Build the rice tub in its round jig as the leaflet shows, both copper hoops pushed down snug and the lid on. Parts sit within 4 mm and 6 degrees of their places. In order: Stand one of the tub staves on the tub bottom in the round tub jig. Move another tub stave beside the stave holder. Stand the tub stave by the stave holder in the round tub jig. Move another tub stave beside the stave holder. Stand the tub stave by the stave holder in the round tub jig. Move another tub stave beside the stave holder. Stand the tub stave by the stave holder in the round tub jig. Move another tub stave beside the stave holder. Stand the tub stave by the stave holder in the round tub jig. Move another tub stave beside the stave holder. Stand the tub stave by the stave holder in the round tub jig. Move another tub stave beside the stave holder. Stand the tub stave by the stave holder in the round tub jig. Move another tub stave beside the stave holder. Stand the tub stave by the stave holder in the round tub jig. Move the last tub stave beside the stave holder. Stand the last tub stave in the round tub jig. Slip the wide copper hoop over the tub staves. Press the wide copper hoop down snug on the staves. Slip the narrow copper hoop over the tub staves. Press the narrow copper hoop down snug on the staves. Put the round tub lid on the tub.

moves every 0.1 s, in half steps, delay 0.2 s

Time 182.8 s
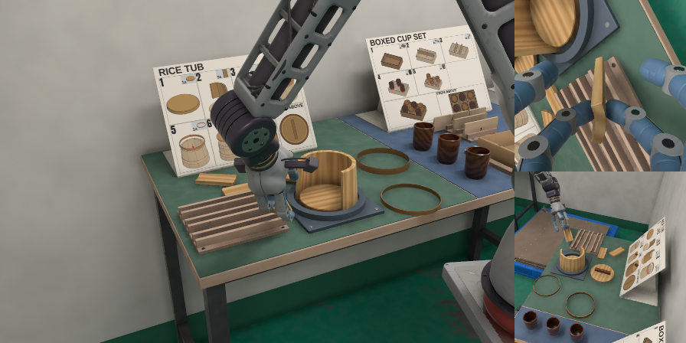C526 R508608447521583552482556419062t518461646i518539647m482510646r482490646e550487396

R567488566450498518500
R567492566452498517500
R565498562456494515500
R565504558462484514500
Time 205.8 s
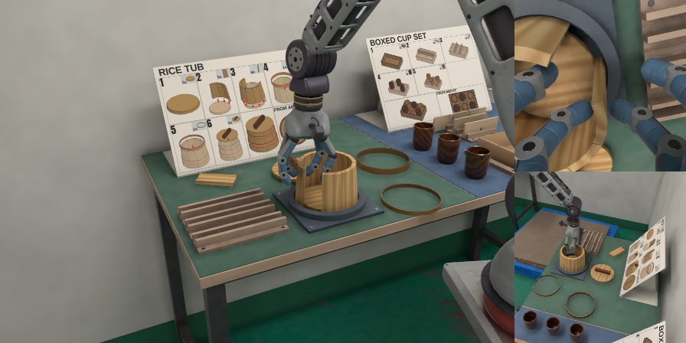C526 R520615480493600498402493480063t519460647i518540647m482515647r482487647e566489427

hold
R498490501t500505500i500495500m500520500r500479500
R495478503t500502500i500498500m500523500r500475500
R483466514500504500500t500497500i500502500m500524500r500474500
R465462528497506499500t500492500i500508500m500518500r500481500
R441464546496512500500t500489500i500511500m500514500r500486500
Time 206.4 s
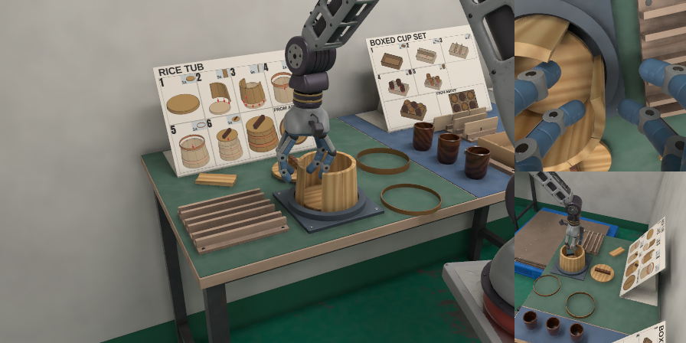C526 R519613480493600498402493480058t519463647i518537647m482528647r482474647e567488426

R421470561495518498500t500489500i500512500m500513500r500487500
R410484569496522497500t500489499i500512499m500512499r500488499
R405498572496522497500t500489499i500512499m500512499r500488499
R405512572495522498500t500489500i500512500m500512500r500488500
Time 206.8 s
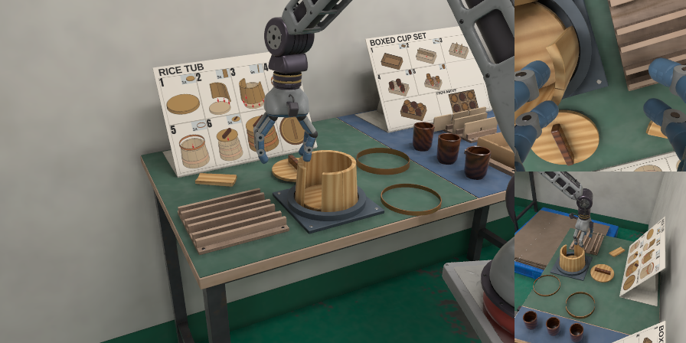C526 R507605489494600496401493489079t519452647i518547647m482547647r482453647e562492430

R407526573495524498500t500489500i500511500m500511500r500489500
R410540569496524497500t500493500
R413552565496524497500
R423566560496522497500
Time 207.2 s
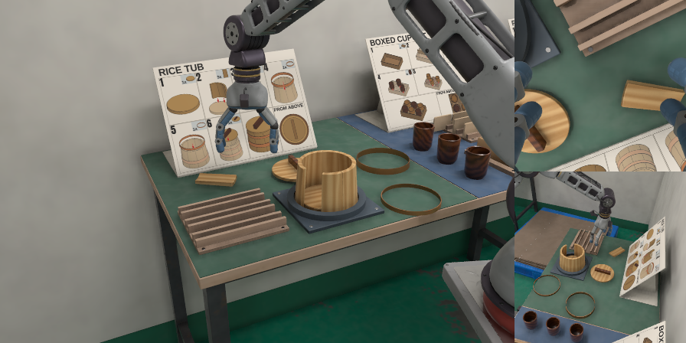C526 R487607505495600493400496506108t519438647i518562647m482562647r482438647e547509443

R434572551498520496500
R450564538499516498500
R466550525500510500500
R484526513
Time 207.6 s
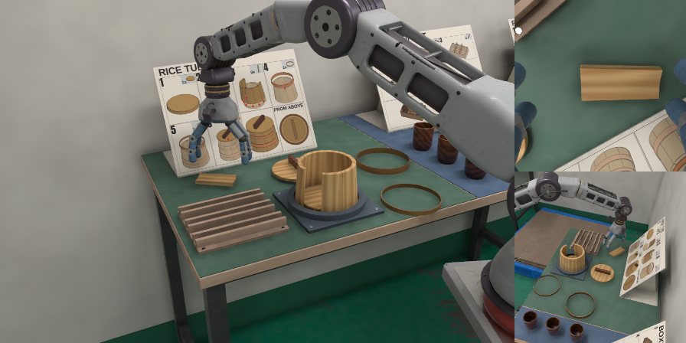C526 R470620518497600490403500523114t519435647i518565646m482565647r482435647e534537455

hold
hold
hold
R501508502
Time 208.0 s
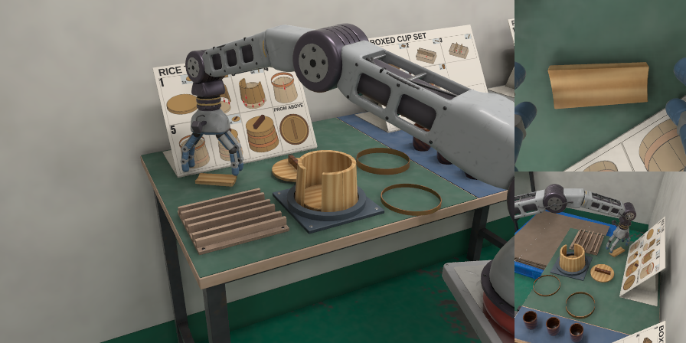C526 R466627521497599490404500527114t519435647i518565646m482565647r482435647e531549458

R501520502503502501500
R501530502
R500532500
R500530500
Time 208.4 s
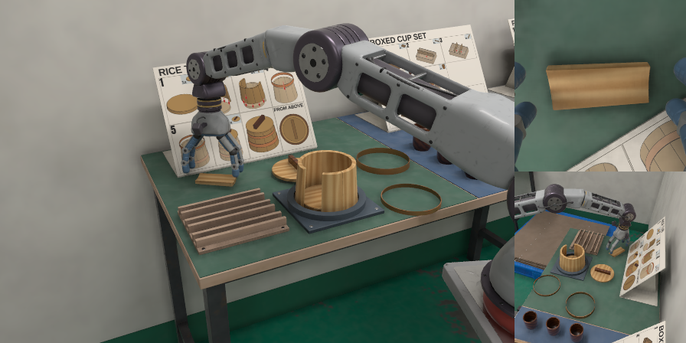C526 R466629521497600491404499528114t519435647i518565646m482565647r482435647e531549458

R502520499
R502510499
hold
hold
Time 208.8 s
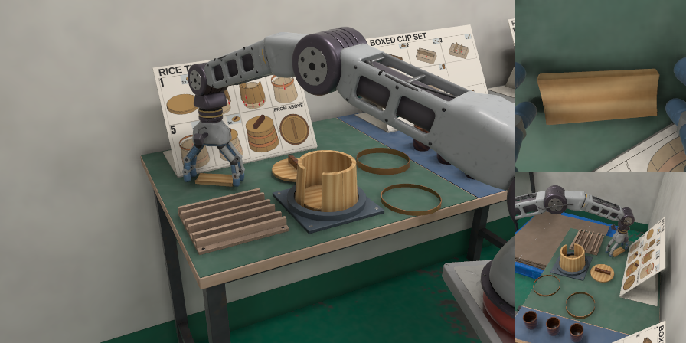C526 R466635521497600492404499528114t519435647i518565646m482565647r482435647e530550459

hold
Rt500505500i500496500m500493500r500507500
Rm500489501r500511501
Rt500504500m500489501r500511501
Rm500490500r500511500
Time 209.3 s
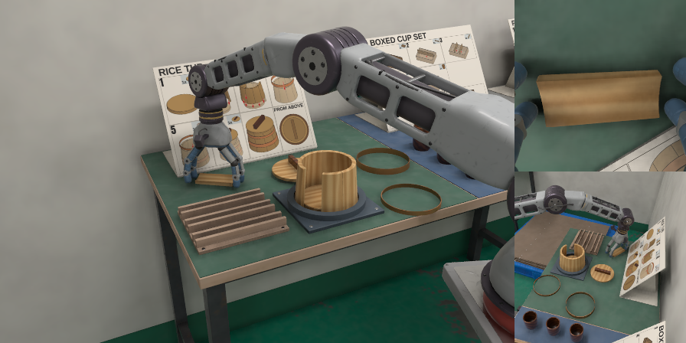C526 R466635521497600492404499528110t519437647i518563647m482562647r482438647e530550459

Rm500490500r500513500
Rm500489500r500514500
Rr500512501
Rm500488501
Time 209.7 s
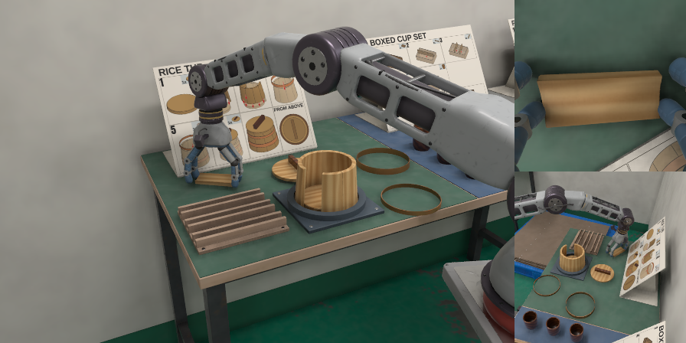C526 R466635521497600492404499528105t519440647i518561646m482557647r482445647e530550459

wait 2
R500494500
R500486500
R500478500
R500476500
R500478500
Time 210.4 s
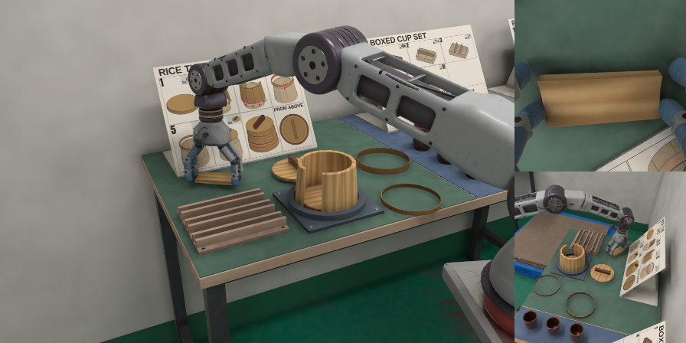C526 R466634521497600492404499528105t519440647i518561646m482557647r482445647e531550459

R500482500
hold
hold
hold
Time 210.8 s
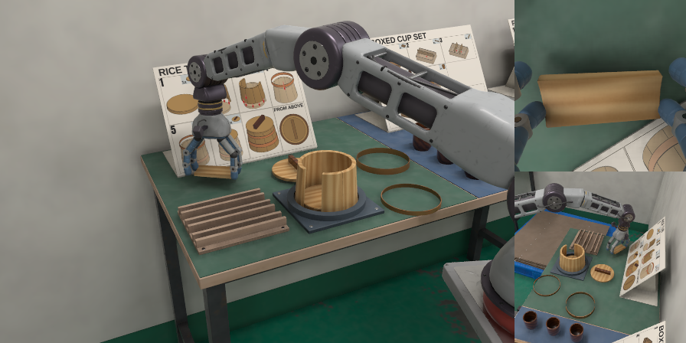C526 R466629521497600492404499528105t519440647i518561646m482557647r482445647e531548458

R502482483500494500500
R504462461500484500500
R505444434499472498500
R508442414495460496500
